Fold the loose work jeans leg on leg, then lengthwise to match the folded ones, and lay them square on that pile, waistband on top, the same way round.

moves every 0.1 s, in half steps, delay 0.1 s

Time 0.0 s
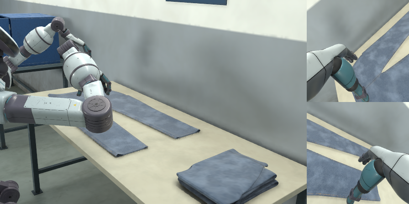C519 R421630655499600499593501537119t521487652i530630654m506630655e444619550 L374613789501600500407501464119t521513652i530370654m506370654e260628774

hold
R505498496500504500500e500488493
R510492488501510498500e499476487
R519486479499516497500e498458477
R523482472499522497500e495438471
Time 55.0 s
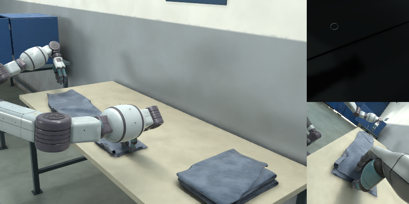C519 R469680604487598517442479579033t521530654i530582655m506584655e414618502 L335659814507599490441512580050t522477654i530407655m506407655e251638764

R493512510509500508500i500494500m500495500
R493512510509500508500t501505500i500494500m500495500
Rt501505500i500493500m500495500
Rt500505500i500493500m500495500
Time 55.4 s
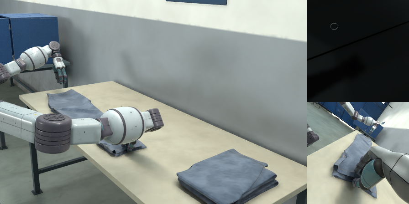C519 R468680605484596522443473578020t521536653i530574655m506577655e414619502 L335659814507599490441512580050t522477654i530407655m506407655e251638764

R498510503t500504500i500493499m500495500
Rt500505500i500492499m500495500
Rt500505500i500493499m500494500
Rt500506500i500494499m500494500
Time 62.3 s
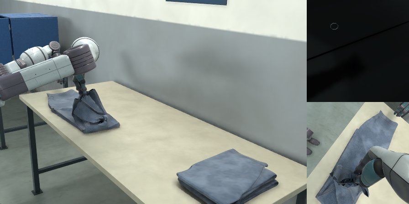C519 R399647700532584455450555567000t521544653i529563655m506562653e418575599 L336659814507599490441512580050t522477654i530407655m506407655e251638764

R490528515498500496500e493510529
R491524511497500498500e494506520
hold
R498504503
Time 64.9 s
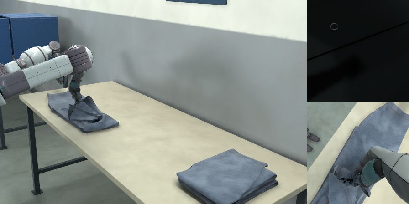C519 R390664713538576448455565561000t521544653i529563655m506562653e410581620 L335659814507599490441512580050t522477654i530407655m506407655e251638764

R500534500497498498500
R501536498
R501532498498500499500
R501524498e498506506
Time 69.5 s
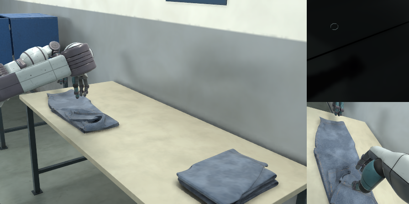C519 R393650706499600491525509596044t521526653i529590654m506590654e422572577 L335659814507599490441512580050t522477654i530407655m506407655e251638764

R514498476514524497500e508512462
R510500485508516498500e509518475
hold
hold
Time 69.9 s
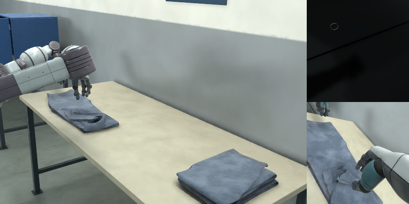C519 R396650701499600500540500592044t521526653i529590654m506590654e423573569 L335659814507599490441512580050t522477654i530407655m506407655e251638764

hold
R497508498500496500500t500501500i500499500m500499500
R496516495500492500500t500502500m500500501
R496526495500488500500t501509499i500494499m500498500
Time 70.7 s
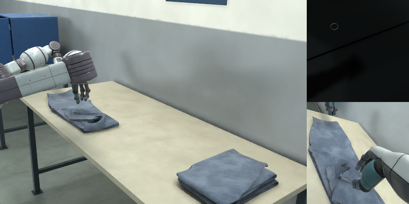C519 R394657701500600500529500596036t522531653i529586654m506588654e425578568 L335659814507599490441512580050t522477654i530407655m506407655e251638764

R495538497500484500500
R497542498500488500500t500498501i500501501
R498542499500492500500
R498542499500494500500e506520502
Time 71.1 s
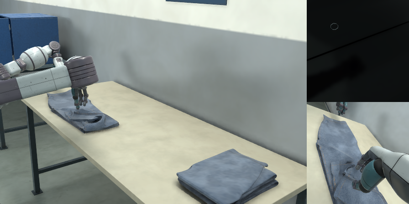C519 R393665700500600500518500598039t521528653i529588654m506588654e426583568 L335659814507599490441512580050t522477654i530407655m506407655e251638764

R500540500e505518503
R500534500502498501500e504518501
R500528500
R500516500
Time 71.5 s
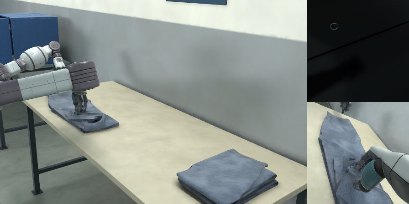C519 R393673700500600500515500599040t521528653i529588655m506588654e427587569 L335659814507599490441512580050t522477654i530407655m506407655e251638764

hold
hold
hold
R500502500t500503500i500497500m500499500
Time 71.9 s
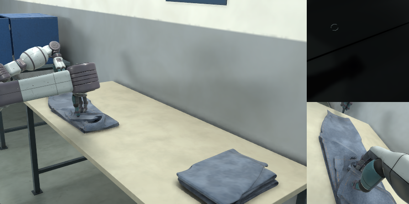C519 R393675700500600500515500599040t521528653i529588655m506588654e427588569 L335659814507599490441512580050t522477654i530407655m506407655e251639764

R501504498t500506500i500494500m500495500
R501504498t500506500i500494500
R500502500t500505500i500494500m500495500
Rt500505500i500494500m500495500
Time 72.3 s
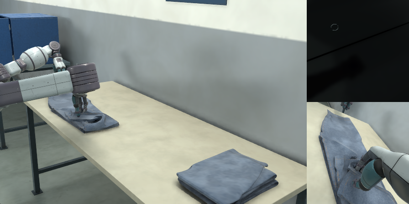C519 R393676700500600500515500599029t521533653i529582655m506583654e427589569 L335659814507599490441512580050t522477654i530407655m506407655e251639764

Rt500504500i500494500m500495500
Rt500505500i500493500m500495500
Rt500505500i500493500m500495500
R500496500t500505500i500493500m500495500
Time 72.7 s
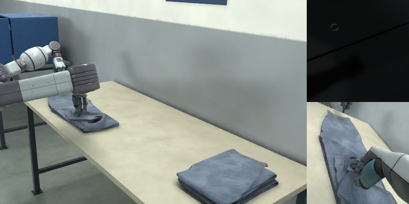C519 R393676700500600500515500599017t522539654i529575655m506577654e427589569 L335659814507599490441512580050t522477654i530407655m506407655e251639764

R502488501500502500500t500505500i500493499m500495500
R502478501500506500500t500505500i500493499m500495500
R502468504500508500500t500505500i500493500m500495500
R504464505500510500500t500506500m500495500e493474503
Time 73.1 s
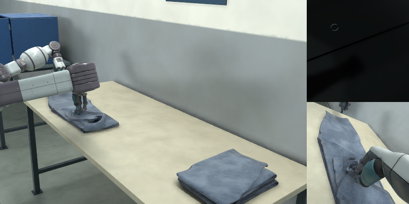C519 R393672700500600500518500598004t522545654i529566655m506571655e427588569 L335659814507599490441512580050t522477654i530407655m506407655e251639764

R504464508498510499500t500506500i500494499m500495500
R506464509497512501500t500508499m500495500
R508468510497514501500t500503499m500494500
R509470511497516501500m500494499
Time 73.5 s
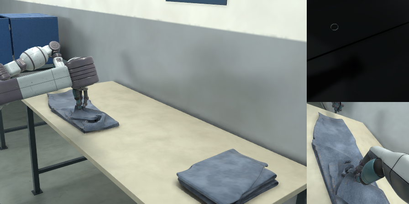C519 R394665702500600499526501597000t521546655i530566656m506566655e426583570 L335659814507599490441512580050t522477654i530407655m506407655e251639764

R509472511496516502500t501516495i500488496m500496497
R510472514496514502500t503529490i499481493m500494496
R512476515496514499500t504540483i498474488m501491494
R510480514496514499500e491478521
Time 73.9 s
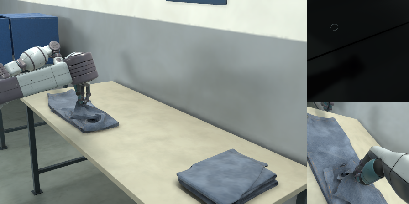C519 R397659704498600497536504593000t522547654i531564655m506562654e425579573 L335659814507599490441512580050t522477654i530407655m506407655e251639764

R511484512497512501500e492480516
R508488510499508502500m500497498
R504496505500504500500
hold
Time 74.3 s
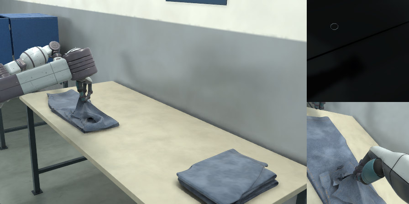C519 R398656706497600495543506590000t519551653i531564656m506558651e423576576 L335659814507599490441512580050t522477654i530407655m506407655e251638764

hold
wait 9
R504490501500504500500
R509478501500508500500
R515464503500510500500
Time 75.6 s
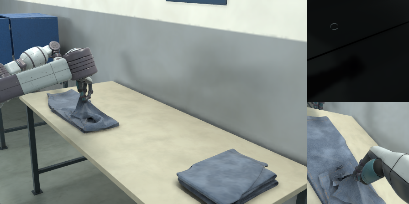C519 R399656707498600495544505590000t519551653i531564656m506558651e423575576 L335659814507599490441512580050t522477654i530407655m506407655e251638764

R521458502500512500500
R524454499500514500500e491474496
R526454498500516500500e489470495
R527454496498516499500e492476494
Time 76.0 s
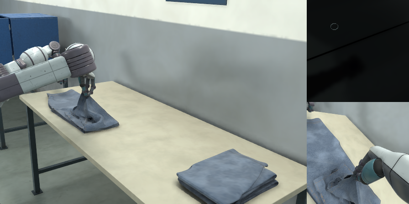C519 R403648707497600496551505586000t519551653i531564656m506558651e422572576 L335659814507599490441512580050t522477654i530407655m506407655e251638764

R526456493497516501500e500498493
R528458490497514501500e506512492
R532460488499512502500
R533460486499512502500
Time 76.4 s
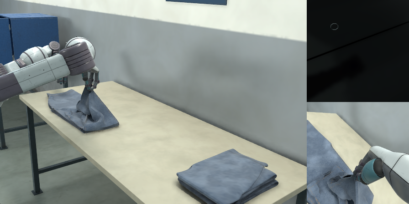C519 R408638705496600495561506579000t519551653i531564656m506558651e421570574 L335659814507599490441512580050t522477654i530407655m506407655e251638764

R531462482497512501500
R532462480497512501500e503502485
R532466480497512501500e507514486
R529476481499510502500e506514487
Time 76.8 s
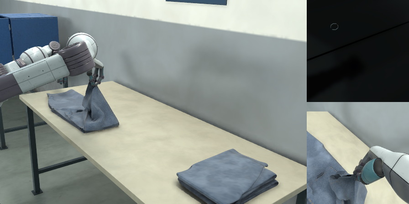C519 R415630702495600494567508574000t519551653i531565656m506558651e422570570 L335659814507599490441512580050t522477654i530407655m506407655e251638764

R522482485499508502500
R512490493
hold
hold
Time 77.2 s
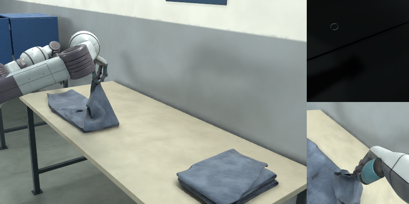C519 R420626699493600494571509570000t519551653i531565656m506558651e422571568 L336659814507599490441512580050t522477654i530407655m506407655e251638764

R500500500
hold
hold
hold
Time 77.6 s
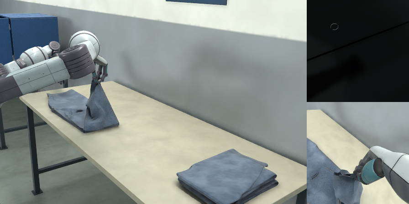C519 R420626699493600494571509570000t519551653i531565656m506558651e422571568 L335659814507599490441512580050t522477654i530407655m506407655e251638764

hold
hold
hold
hold
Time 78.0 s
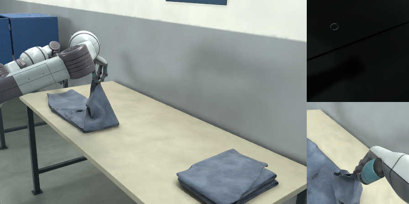C519 R420626699493600494571509570000t519551653i531565656m506558651e422571568 L335659814507599490441512580050t522477654i530407655m506407655e251638764

hold
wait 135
L508496491497496501500
L516490479496492502500t500504500i500496500m500496500
L523486469494486506500t500506500i500494500m500494500
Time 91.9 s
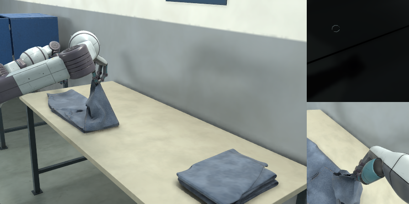C519 R420626699493600494571509570000t519551653i531565656m506559651e422571568 L336658813507599489440513579050t522477654i530407655m506407655e251639764

L527480463491484506500
L533478457490480508500m500497500
L537476450488476507500
L541476445487474508500
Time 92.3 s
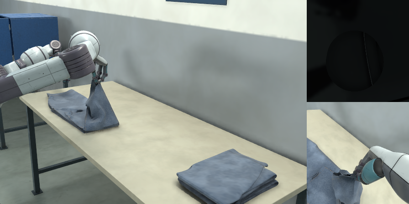C519 R420626699493600494571509570000t519551653i531565656m506559651e422571568 L342654804503599484429513570062t522483654i530401655m506401655e250640763

L543474442487472508500e487506498
L545474439485472509500
L542476439485470509500
L543480442485470509500
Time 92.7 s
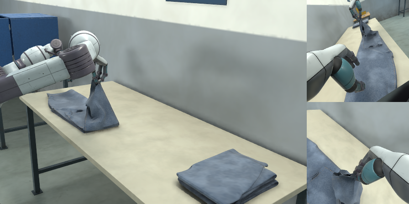C519 R420626699493600494571509570000t519551653i531565656m506559651e422571568 L351648792500597475416513553062t522483654i530401655m506401655e248642763

L541482445486470510500
L541486445485470509500
L539488444485470509500
L538492446485470509500e488504500
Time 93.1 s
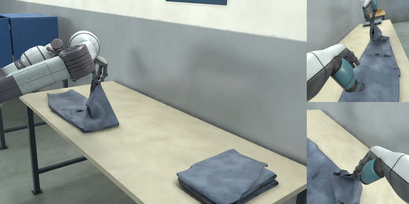C519 R420626699493600494571509570000t519551653i531565656m506559651e422571568 L360645779499594465406511532062t522483654i530401655m506401655e248644763

L537496448486472507500
L534500448483472503500
L533502450481472500500
L532502452479472498500
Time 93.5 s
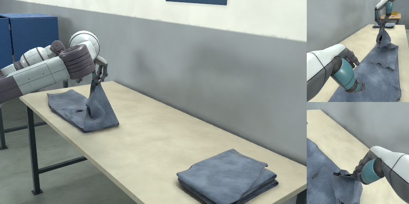C519 R420626699493600494571509570000t519551653i531565656m506559651e422571568 L368644768502589454401508511062t522483654i530401655m506401655e246645762

L532504452479474496500
L530504450479474496500
L529504452479472496500
L529504452479472496500e474516492
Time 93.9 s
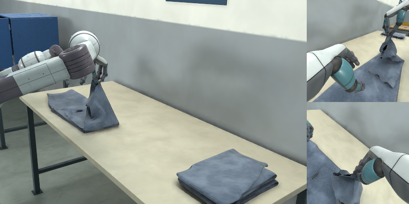C519 R420626699493600494571509570000t519551653i531565656m506559651e422572568 L375644757513581443401509491062t522483654i530401655m506401655e243650761

L529506452479474496500e474514492
L528508454479474496500
L528510454479472496500
L525508454479472496500
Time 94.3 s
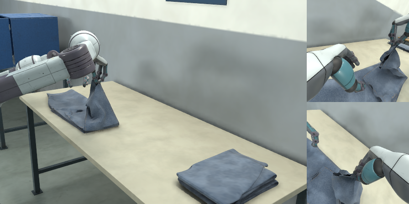C519 R420626699493600494571509570000t519551653i531565656m506559651e422571568 L381645747526572435405508471062t522483654i530401655m506401655e238653759

L525510454479474496500
L523510458481476497500
L521510461481476497500
L516508468483480496500
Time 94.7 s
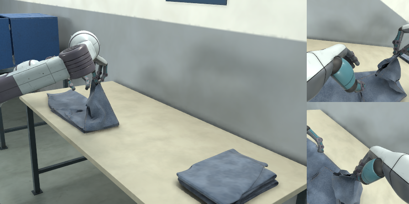C519 R420626699493600494571509570000t519551653i531565656m506559651e422571568 L387646738540561432412504453062t522483654i530401655m506401655e235657758

L514510471487484498500
L513508477489486498500
L509506482491488499500e494502498
L504504491
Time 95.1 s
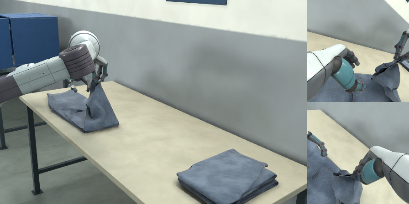C519 R420626699493600494571509570000t519551653i531565656m506559651e422571568 L390648732549554431418501442062t522483654i530401655m506401655e233659757

hold
hold
hold
L500500500
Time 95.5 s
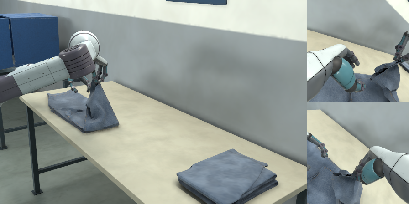C519 R420626699493600494571509570000t519551653i531565656m506559651e422571568 L391648731550553432419500441062t522483654i530401655m506401655e233659757

hold
hold
hold
hold
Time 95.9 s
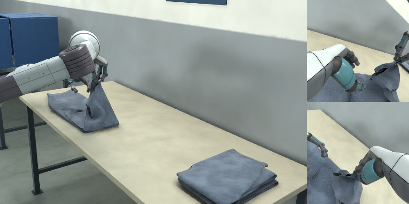C519 R420626699493600494571509570000t519551653i531565656m506559651e422571568 L391648731550553432419500441062t522483654i530401655m506401655e233659757

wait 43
L507500490
L513502480
L521502471
L526502464
L528502461
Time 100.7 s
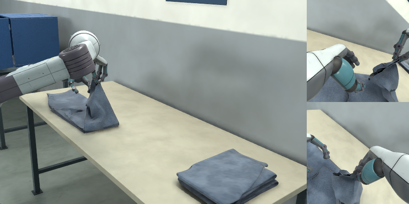C519 R420626699493600494571509570000t519551653i531565656m506559651e422571568 L393648728550553431419500441062t522483654i530401655m506401655e236660756

L528504461
L527504463
L527506463
L527508463
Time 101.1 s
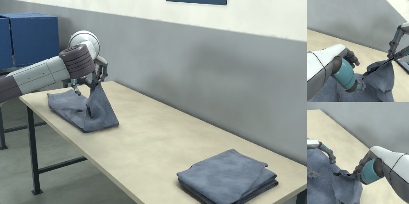C519 R420626699493600494571509570000t519551653i531565656m506559651e422571568 L399649720550553431419500441062t522483654i530401655m506401655e243664755

L527512463e532514495
L526516464e530514494
L525520466e527518492
L520518473
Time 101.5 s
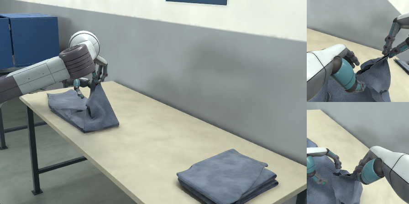C519 R420626699493600494571509570000t519551653i531565656m506559651e422571568 L404651712550553431419500441062t522483654i530401655m506401655e250667754

L513514480
L507510490
hold
hold
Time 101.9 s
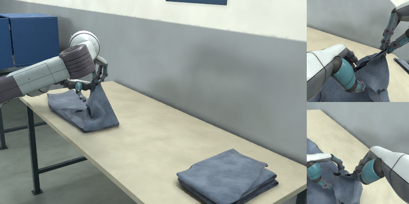C519 R420626699493600494571509570000t519551653i531565656m506559651e422571568 L408654708550553431419500441062t522483654i530401655m506401655e254670753

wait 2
Lt500498500i500501500m500501500
Lt500494500i500505500m500505500
hold
Lt500495500i500505500m500505500
Lt500496500i500505500m500505500
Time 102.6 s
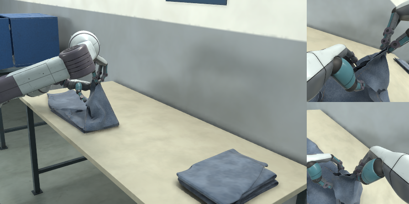C519 R420626699493600494571509570000t519551653i531565656m506559651e422571568 L408655708550553432419500441054t522479654i530405655m506405655e254670752

Lt500496500i500505500m500505500
Lt500496500i500505500m500505500
Lt500496500i500505500m500505500
Lt499495500i500505500m500505500
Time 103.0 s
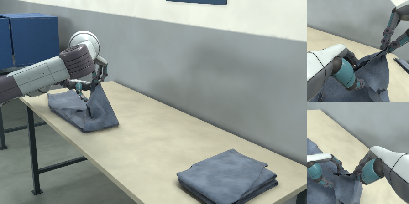C519 R420626699493600494571509570000t519551653i531565656m506559651e422571568 L408655708550553431419500441043t522474654i530411655m506411655e254670752

Lt499495500i500505500m500505500
Lt500495500i500505500m500505500
Lt500495500i500505500m500505500
Lt500495500i500505500m500505500
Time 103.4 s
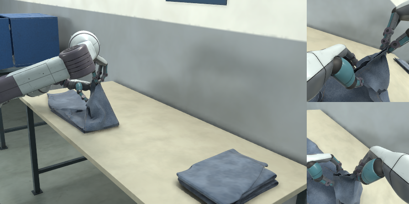C519 R420626699493600494571509570000t519551653i531565656m506559651e422571568 L408655708550553432419500441031t521468654i530417655m506417655e254670753

Lt500495500i500505500m500505500
Lt500494500i500505500m500505500
Lt500494500i500505500m500505500
Lt500494500i500506500m500505500
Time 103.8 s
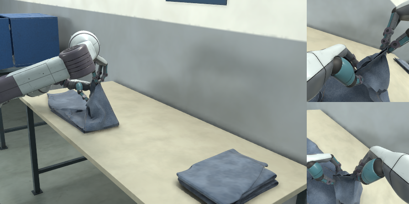C519 R420626699493600494571509570000t519551653i531565656m506559651e422571568 L408655708550553432419500441019t522462654i530423655m506423655e254670753

Lt500494500i500506500m500505500
Lt500494500i500506500m500506500
Lt500494500i500506500m500506500
Lt500494500i500506500m500506500
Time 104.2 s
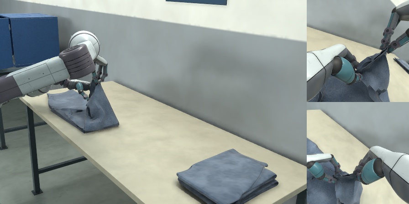C519 R420626699493600494571509570000t519551653i531565656m506559651e422571568 L408655708550553432419500441005t522455654i530430655m506430655e254670753

Lt500493499i500507499m500506499
Lt500491499i500507499m500506500
Lt501484495i499511496m500504498
Lt503471489i499520492m500508495
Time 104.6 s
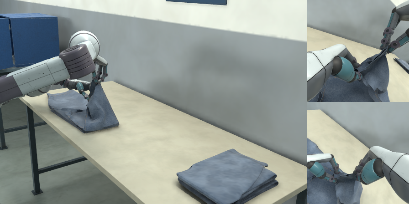C519 R420626699493600494571509570000t519551653i531565656m506559651e422571568 L408655708550553432419500441000t521453655i530433656m506436655e254670752

Lt504459482i498527488m501512493
hold
Lt505460483i496524489
hold
